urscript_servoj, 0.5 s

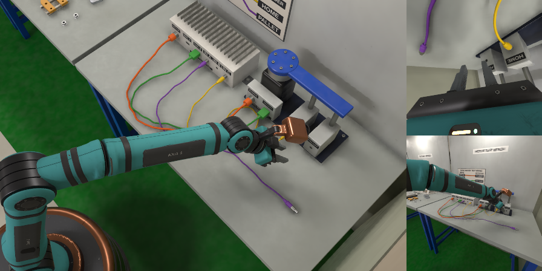R joints 16 17 91 -23 30 32, 919 -296 102, 60 -38 -71, 54 84 1, 33. Camera 430 -598 1261, 25 39 -89, 80 -59 -3
servoj([0.2843, 0.2980, 1.5937, -0.4045, 0.5183, 0.5649])
rq_move(178)

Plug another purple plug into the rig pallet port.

servoj([0.2798, 0.3210, 1.5728, -0.7518, 0.7564, 1.1528])
